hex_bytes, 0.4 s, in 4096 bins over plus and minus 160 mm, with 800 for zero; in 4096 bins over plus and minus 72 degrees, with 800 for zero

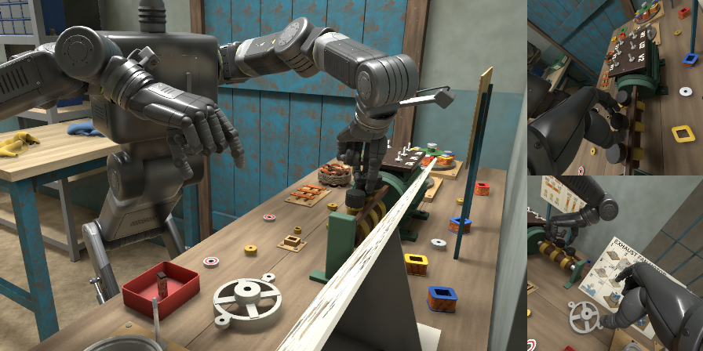R -74 174 568, 34 94 4, 89 -31 -34, 51, tips 15 2 124, 15 91 126, 6 44 74, -10 41 66, -22 39 60. L 194 252 724, 0 100 1, 3 1 -100, 36, tips 15 -21 124, 24 -72 125, 7 -72 125, -10 -40 66, -22 -39 60. Camera 414, 0 32 95, 100 -1 0

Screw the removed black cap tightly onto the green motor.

8008008008008008007798008008008008008008008008008008008008008008008038047FC800800800B8B8087D680080083C80080383A7FE800800800800800800
